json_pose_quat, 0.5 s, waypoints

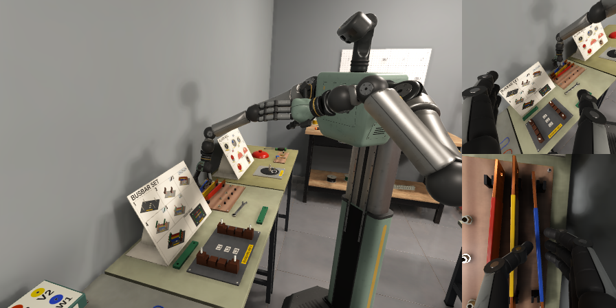R 554 -559 891, 24 18 -95, 84 -54 11, 18, tips 0 -19 145, 23 17 147, 0 17 146, -23 17 146. L 435 46 1381, 37 -85 -37, -89 -21 -42, 126, tips 0 76 145, 23 -74 147, 0 -74 147, -23 -74 147. Base. Camera 906 837 1548, -34 -89 -31, -93 36 1
{"right": {"position": [0.554, -0.559, 0.891], "rotation": [0.021, -0.863, -0.481, -0.152], "gripper": 0.018, "thumb": [0.000, -0.019, 0.145], "index": [0.023, 0.017, 0.147], "middle": [0.000, 0.017, 0.146], "ring": [-0.023, 0.017, 0.146]}, "left": {"position": [0.435, 0.046, 1.381], "rotation": [0.189, 0.570, -0.601, 0.527], "gripper": 0.126, "thumb": [0.000, 0.076, 0.145], "index": [0.023, -0.074, 0.147], "middle": [0.000, -0.074, 0.147], "ring": [-0.023, -0.074, 0.147]}, "base": [0.000, 0.000, 0.000]}

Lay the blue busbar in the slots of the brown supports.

{"right": {"position": [0.553, -0.560, 0.879], "rotation": [0.019, -0.864, -0.480, -0.152], "middle": [0.000, 0.017, 0.147], "ring": [-0.023, 0.017, 0.147]}, "left": {"position": [0.434, 0.046, 1.381], "rotation": [0.189, 0.570, -0.601, 0.528]}}
